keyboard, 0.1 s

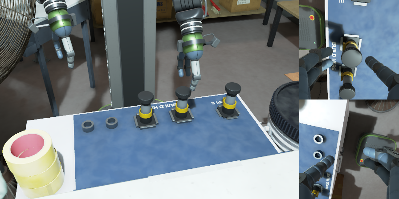R -250 466 782, 0 100 0, -50 0 87, 51, tips 0 -35 145, 12 33 146, -12 34 147. L 121 515 744, 0 100 -1, 22 -1 -98, 57, tips 0 38 145, 12 -37 146, -12 -37 147. Base. Camera 663, 0 63 78, 100 0 0

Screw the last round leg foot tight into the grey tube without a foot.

L> d15 r7 w15 q5
